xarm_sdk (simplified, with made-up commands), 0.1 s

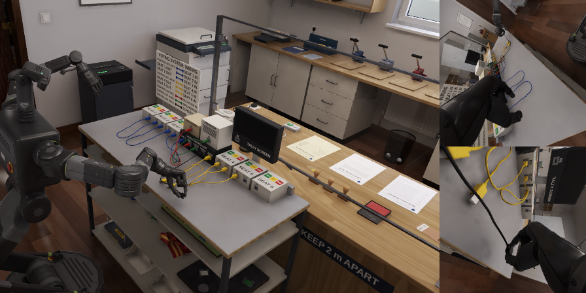R 476 -450 918, -8 -72 -69, 100 -10 0, 7, tips 15 31 124, 15 61 125, 7 45 64, -10 41 57, -22 41 52. L 506 399 1074, 34 0 -94, 0 100 0, 20, tips 15 -22 125, 15 -71 126, 6 -43 74, -10 -40 66, -21 -39 59. Base. Camera -379 -1517 1941, 61 62 -49, 74 -67 9
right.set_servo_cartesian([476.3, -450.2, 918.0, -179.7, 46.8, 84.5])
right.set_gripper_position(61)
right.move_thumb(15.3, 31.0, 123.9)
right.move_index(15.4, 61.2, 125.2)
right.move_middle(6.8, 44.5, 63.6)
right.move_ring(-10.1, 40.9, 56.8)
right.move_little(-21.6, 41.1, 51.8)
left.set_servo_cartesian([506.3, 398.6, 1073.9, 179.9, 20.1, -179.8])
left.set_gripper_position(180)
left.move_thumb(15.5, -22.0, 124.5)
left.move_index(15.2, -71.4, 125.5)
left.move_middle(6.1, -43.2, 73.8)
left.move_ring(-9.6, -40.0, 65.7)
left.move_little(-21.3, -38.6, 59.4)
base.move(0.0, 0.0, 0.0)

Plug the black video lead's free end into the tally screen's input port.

right.set_servo_cartesian([477.0, -448.1, 924.2, -180.2, 47.8, 86.1])
right.set_gripper_position(0)
right.move_thumb(17.1, 50.2, 117.5)
right.move_index(18.4, 43.2, 118.3)
right.move_middle(6.8, 45.5, 62.6)
right.move_ring(-10.1, 42.9, 55.8)
right.move_little(-21.3, 41.3, 51.5)
left.set_gripper_position(181)
left.move_thumb(15.4, -22.1, 124.5)
left.move_index(15.1, -70.4, 125.6)
left.move_middle(6.5, -43.0, 73.6)
left.move_ring(-9.6, -39.9, 65.7)
left.move_little(-20.8, -38.7, 58.8)
